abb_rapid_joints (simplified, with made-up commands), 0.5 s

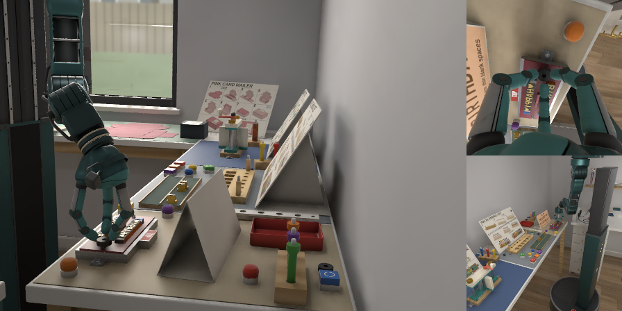R joints 50 15 84 29 -71 132, 400 -302 54, 0 0 -100, -100 8 0, 24, tips 0 -21 152, 18 10 152, -17 10 152. Torso joints 826. Base. Camera 891 -990 372, -32 93 -20, 94 34 4
MoveAbsJ [49.9,15.1,83.8,28.8,-70.6,132.2], v10, fine, tool0;
g_MoveTo 23.8;
Set_thumb [0.0,-20.9,152.2];
Set_index [17.7,10.2,152.3];
Set_middle [-16.8,9.7,152.0];
Set_torso [826.4];
Set_base [0.0,0.0,0.0];

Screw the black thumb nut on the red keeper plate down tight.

MoveAbsJ [51.7,30.4,59.1,37.2,-104.6,70.9], v200, fine, tool0;
g_MoveTo 12.8;
Set_thumb [0.0,-14.7,150.7];
Set_index [10.7,6.1,150.4];
Set_middle [-10.8,6.1,150.2];
Set_base [0.1,0.0,0.0];
